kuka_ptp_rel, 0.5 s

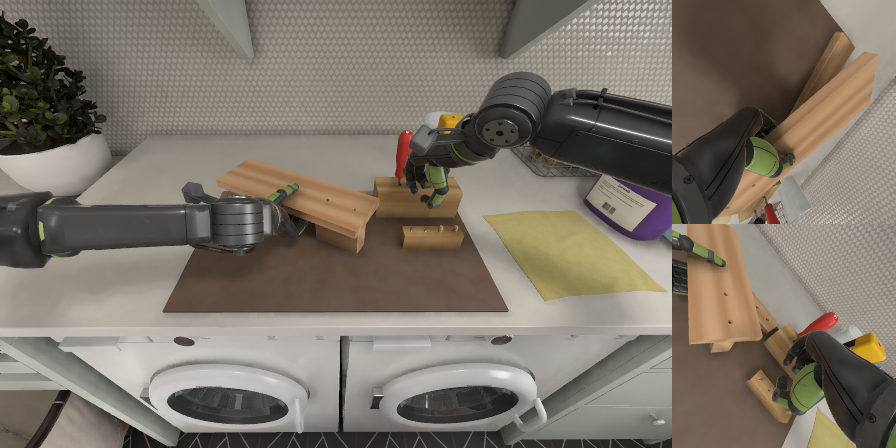R joints 109 47 -96 104 80 -66 41, 535 -157 125, 1 -1 -100, 94 34 0, 8, tips 17 31 106, 18 63 108, 6 44 74, -10 40 67, -22 39 60. L joints 96 39 -103 115 -146 60 67, 592 90 94, 92 -39 3, -10 -19 98, 12, tips 15 -33 124, 18 -60 125, 5 -59 124, -12 -56 122, -27 -56 109. Torso joints 460. Base. Head 0 41. Camera 109 0 438, 75 0 -66, 0 -100 0

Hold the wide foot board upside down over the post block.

R: GRIP(7.9)
L: PTP_REL {A1 0.03, A2 -0.26, A3 -0.11, A4 -0.23, A5 0.25, A6 0.19, A7 -0.31}
L: GRIP(0.0)
L: SET_thumb({thumb_x -2.1, thumb_y 0.3, thumb_z 0.1})
L: SET_index({index_x 0.0, index_y 1.0, index_z -1.3})
L: SET_little({little_x 0.0, little_y -1.1, little_z 0.0})
